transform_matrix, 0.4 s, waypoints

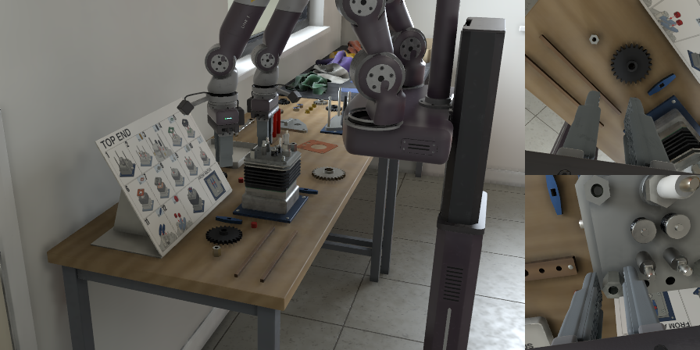R 380 10 172, 0 0 -100, -4 100 0, 24. L 373 303 219, -1 0 -100, 61 -79 0, 27. Base. Camera -159 1514 694, 32 -88 -36, -94 -34 0
right matrix: -0.999 -0.044 -0.005 0.380 -0.044 0.999 0.000 0.010 0.005 0.000 -1.000 0.172; gripper: 0.024
left matrix: 0.790 0.614 -0.009 0.373 0.614 -0.790 -0.005 0.303 -0.010 -0.002 -1.000 0.219; gripper: 0.027
base: 0.000 0.000 0.000

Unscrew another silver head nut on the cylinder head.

right matrix: -0.636 0.772 -0.007 0.380 0.772 0.636 0.001 0.010 0.005 -0.004 -1.000 0.172
left matrix: 0.791 0.612 -0.008 0.374 0.612 -0.791 -0.007 0.304 -0.011 0.001 -1.000 0.219
base: 0.001 0.000 0.001
